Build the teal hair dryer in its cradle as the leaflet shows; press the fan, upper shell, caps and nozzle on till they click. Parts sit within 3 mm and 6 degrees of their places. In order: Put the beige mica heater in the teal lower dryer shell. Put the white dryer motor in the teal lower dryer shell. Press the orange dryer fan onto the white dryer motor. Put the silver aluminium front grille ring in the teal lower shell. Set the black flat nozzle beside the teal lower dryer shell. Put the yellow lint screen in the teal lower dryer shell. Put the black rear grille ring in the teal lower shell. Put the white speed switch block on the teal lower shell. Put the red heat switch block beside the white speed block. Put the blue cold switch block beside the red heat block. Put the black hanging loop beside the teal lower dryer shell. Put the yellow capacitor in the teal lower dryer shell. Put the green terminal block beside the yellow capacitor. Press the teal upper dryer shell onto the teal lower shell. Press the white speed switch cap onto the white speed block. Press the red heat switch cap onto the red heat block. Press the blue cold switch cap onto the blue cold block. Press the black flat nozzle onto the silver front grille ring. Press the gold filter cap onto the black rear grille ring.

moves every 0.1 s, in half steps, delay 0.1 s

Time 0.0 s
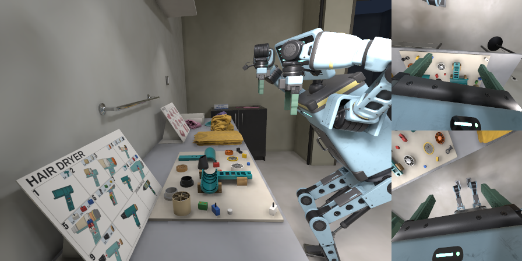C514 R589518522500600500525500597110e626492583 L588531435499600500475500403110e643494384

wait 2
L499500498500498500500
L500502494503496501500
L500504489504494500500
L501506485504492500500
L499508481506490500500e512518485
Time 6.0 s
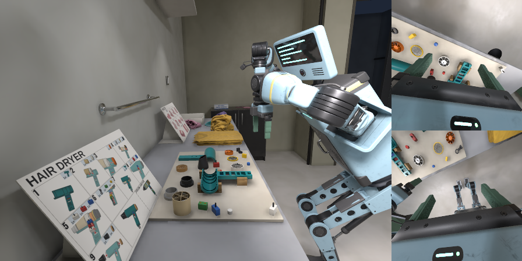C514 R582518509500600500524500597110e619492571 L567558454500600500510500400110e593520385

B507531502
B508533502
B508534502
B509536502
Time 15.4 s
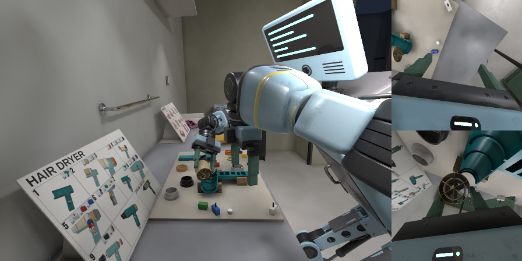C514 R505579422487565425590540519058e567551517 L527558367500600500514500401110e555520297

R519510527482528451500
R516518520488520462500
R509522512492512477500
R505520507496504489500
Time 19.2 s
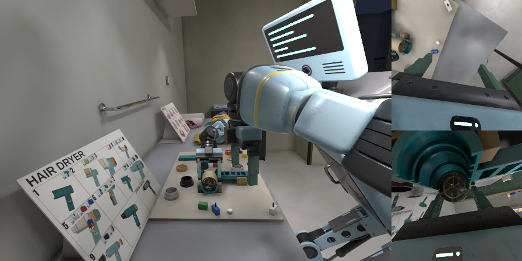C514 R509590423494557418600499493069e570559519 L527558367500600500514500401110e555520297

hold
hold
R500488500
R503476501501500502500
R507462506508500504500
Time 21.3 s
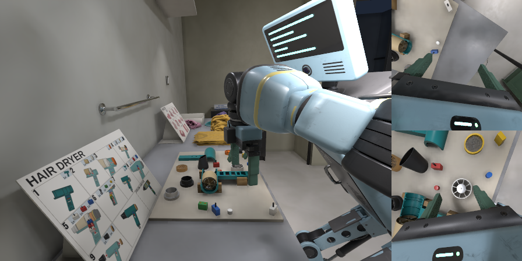C514 R544587461476585547591503542076e570510506 L527558367500600500514500401110e555520297

hold
hold
hold
hold
R500510500
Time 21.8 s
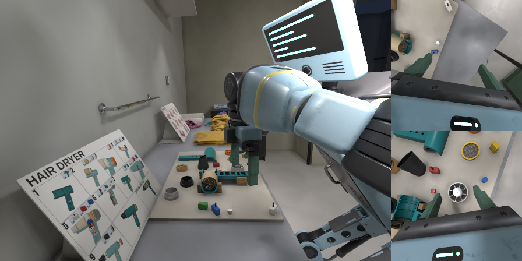C514 R545587463476582552590500543076e569510504 L527558367500600500514500401110e555520297

R502520499
R501532497499498498500
R501540497
R500542500e488522490
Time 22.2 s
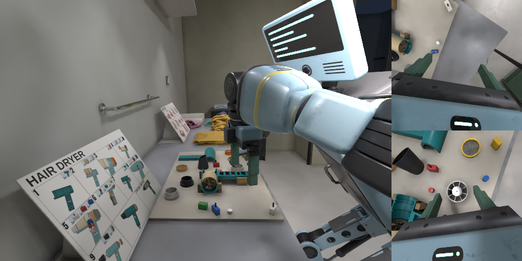C514 R545591463476582552590499543076e567512503 L527558367500600500514500401110e555520297

R500538500e490516491
R500528500
R500518500
R500508500
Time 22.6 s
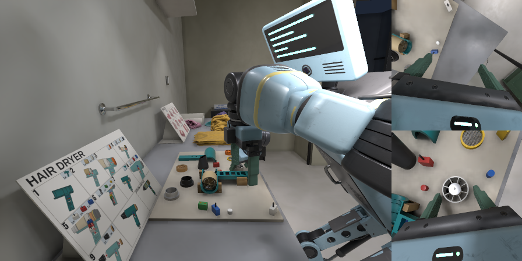C514 R545599463476582552590499543076e565517501 L527558367500600500514500401110e555520297

hold
hold
R500500500500500500478
hold
hold
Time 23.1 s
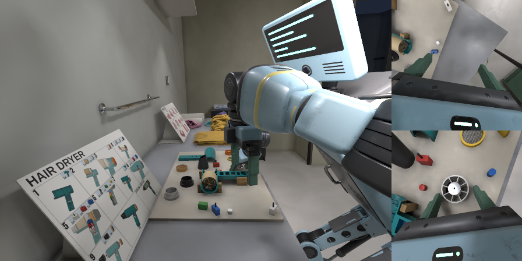C514 R545600463476582551590499543075e565517501 L527558367500600500514500401110e555520297

hold
hold
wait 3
R499490498497500499500
R494478496494502500500
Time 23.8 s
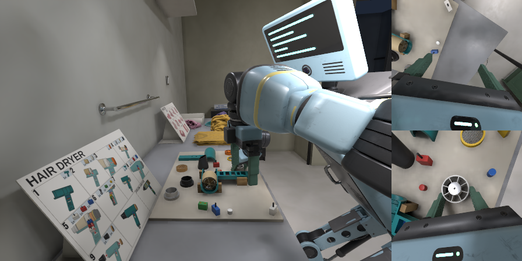C514 R545600463476582551590499543057e565517501 L527558367500600500514500401110e555520297

R486466490481504501500
R476460481468506501500
R464458473453510500500
R455458465442512498500
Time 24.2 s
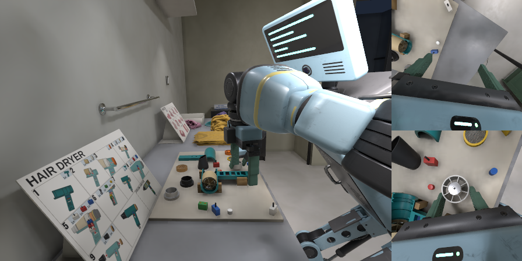C514 R542594460477589540591505541057e568515508 L527558367500600500514500401110e555520297

R449462461437514496500
R449464459434514495500e525532557
R451466459433516493500
R451464459435516490500
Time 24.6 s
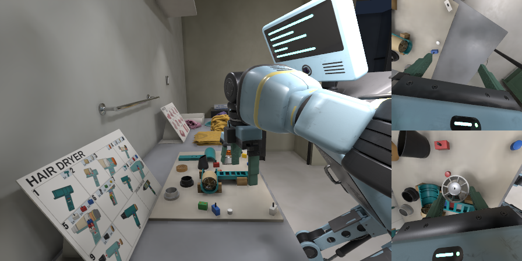C514 R532585452482598499595518525057e575520522 L527558367500600500514500401110e555520297

R449468459435514486500
R449470461435512486500
R450470463434512484500
R453472464436512483500
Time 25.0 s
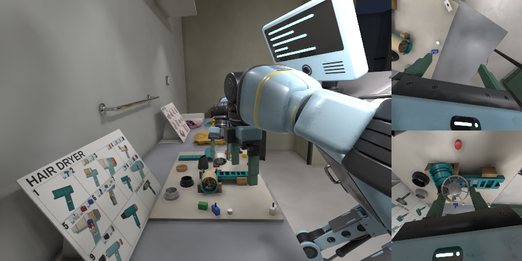C514 R521578443488588453599516506057e576532529 L527558367500600500514500401110e555520297

R458488467445510484500
R464508473456508484500
R477528483471504490500
R488542492483502495500
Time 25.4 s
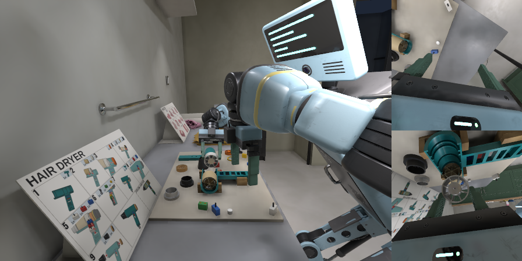C514 R512575436493563422600503494057e575548528 L527558367500600500514500401110e555520297

R496540495493502498500e501524497
R501530497
R502516499500500500500
hold
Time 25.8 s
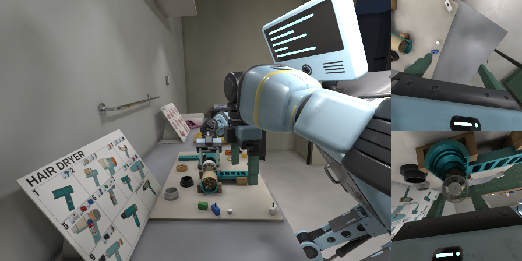C514 R510582435493556418600501492057e575554527 L527558367500600500514500401110e555520297

hold
hold
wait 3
R499502498
R499506496
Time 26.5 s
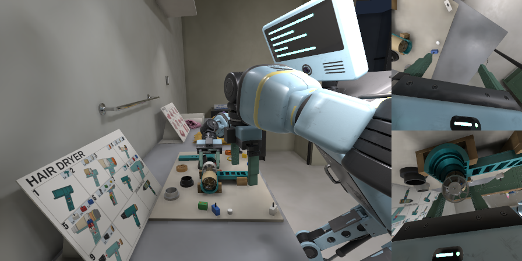C514 R510584435494556418600500493057e575555527 L527558367500600500514500401110e555520297

R499510496
R499512496
R499508498
hold
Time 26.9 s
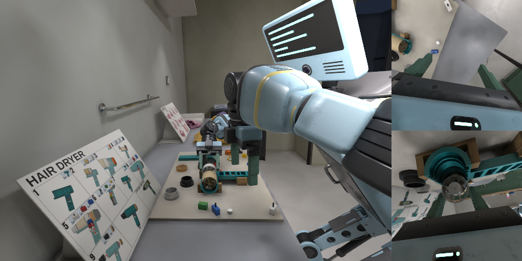C514 R510586434494556418600500493057e575556527 L527558367500600500514500401110e555520297

hold
R502500499
R503502501
R501506502
R500508500
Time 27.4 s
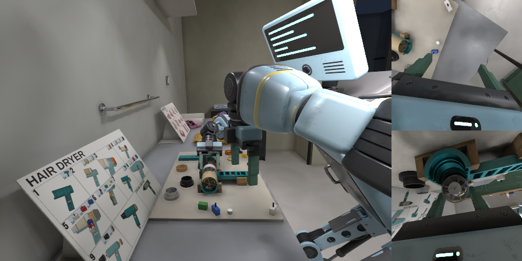C514 R510586434494556418600500493057e575556527 L527558367500600500514500401110e555520297

R500506500
R500506500
hold
hold
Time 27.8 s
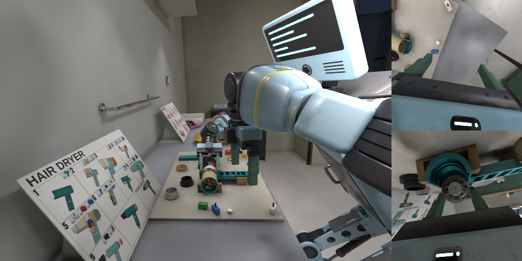C514 R510588434494556418600500493057e575557527 L527558367500600500514500401110e555520297

hold
R500504500
R500508500
R500508500
R500506500
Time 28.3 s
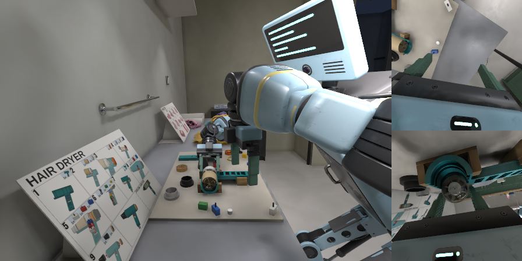C514 R510589434494556418600500493057e575558526 L527558367500600500514500401110e555520297

hold
hold
hold
R500500500500498500513
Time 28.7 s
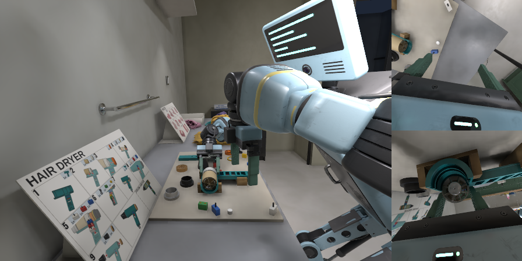C514 R510590434494556418600500492057e575558526 L527558367500600500514500401110e555520297

hold
hold
hold
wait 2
R500488500
